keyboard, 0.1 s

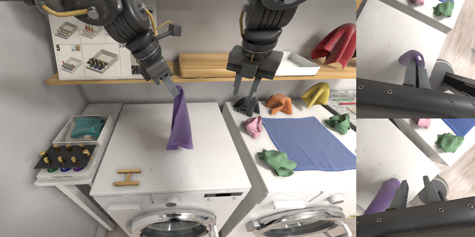R 192 230 379, 10 98 14, 85 -1 -53, 32. L -11 231 389, 46 88 12, 26 0 -97, 3. Base. Head -3 41. Camera 557, 0 66 75, 100 0 0

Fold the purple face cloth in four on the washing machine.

R> d2 f5 w1 i1 q4 L> a3 r2 s1 k1 j2 x3
